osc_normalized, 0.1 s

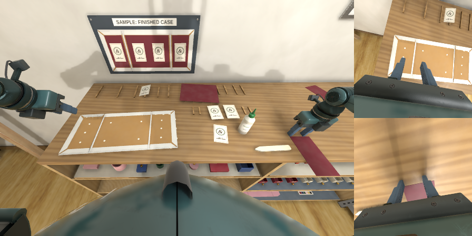R 446 -528 12, 3 0 -100, 0 -100 0, 48. L 422 375 174, 51 0 -86, 0 -100 0, 40. Base. Head 0 48. Camera 108 1 486, 67 0 -74, 0 -100 0

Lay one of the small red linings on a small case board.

[0.004, 0.000, 0.037, 0.000, 0.000, 0.000, 0.13, 0.000, 0.000, 0.000, 0.000, 0.000, 0.000, 0.26, 0.000, 0.000, 0.000, 0.000, 0.000]
